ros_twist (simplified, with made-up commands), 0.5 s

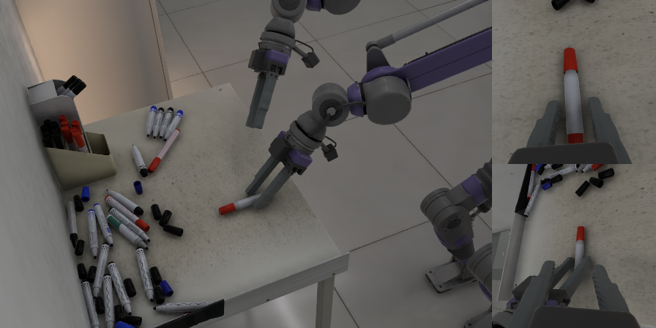R 646 -135 139, 54 50 -68, 0 -81 -59, 40. L 682 -58 16, 67 1 -74, 1 -100 0, 31. Camera 943 666 876, -23 -67 -71, -92 38 -6

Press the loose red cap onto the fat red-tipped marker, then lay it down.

right_twist: {linear: {x: 0.000, y: 0.000, z: 0.000}, angular: {x: 0.00, y: 0.00, z: 0.00}}
right_gripper: {position: 0.040}
left_twist: {linear: {x: -0.001, y: 0.000, z: 0.015}, angular: {x: 0.00, y: 0.00, z: 0.00}}
left_gripper: {position: 0.040}
